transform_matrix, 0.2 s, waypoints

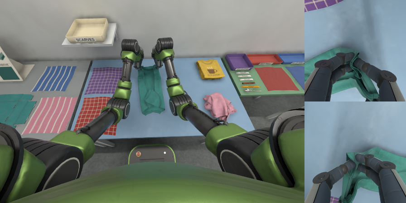R 734 -70 868, 6 -1 -100, -91 -41 -5, 0, tips 0 -8 143, 12 8 144, -12 9 145. L 727 67 869, 5 1 -100, 91 -42 4, 0, tips 0 6 143, 12 -9 145, -12 -7 144. Base. Camera 100 -3 1464, 47 -2 -88, -4 -100 0
right matrix: 0.411 -0.910 0.056 0.734 -0.911 -0.412 -0.006 -0.070 0.029 -0.048 -0.998 0.868; gripper: 0.000; thumb: 0.000 -0.008 0.143; index: 0.012 0.008 0.144; middle: -0.012 0.009 0.145
left matrix: 0.415 0.908 0.053 0.727 0.909 -0.416 0.012 0.067 0.033 0.043 -0.999 0.869; gripper: 0.000; thumb: 0.000 0.006 0.143; index: 0.012 -0.009 0.145; middle: -0.012 -0.007 0.144
base: 0.000 0.000 0.000

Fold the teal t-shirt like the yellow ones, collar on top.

right matrix: 0.425 -0.900 0.098 0.712 -0.904 -0.428 -0.007 -0.071 0.048 -0.086 -0.995 0.893; thumb: 0.000 0.005 0.137; index: 0.012 -0.001 0.140; middle: -0.012 -0.003 0.140
left matrix: 0.437 0.894 0.097 0.704 0.898 -0.440 0.017 0.066 0.058 0.079 -0.995 0.894; thumb: 0.000 -0.005 0.137; index: 0.012 0.003 0.140; middle: -0.012 0.002 0.140
